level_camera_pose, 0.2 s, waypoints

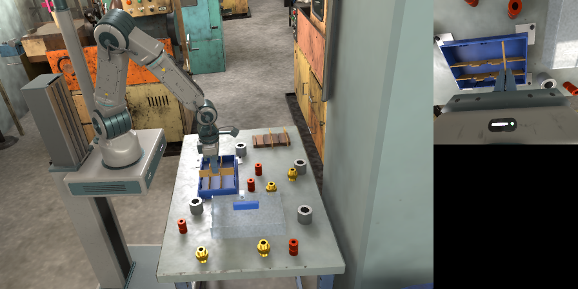R -86 715 1010, 3 100 0, -4 0 -100, 2. Base. Camera 796, -6 52 85, 99 11 0
R478679502503600500496500400002 B500500500

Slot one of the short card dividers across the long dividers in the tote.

R478681502503600500497500400000
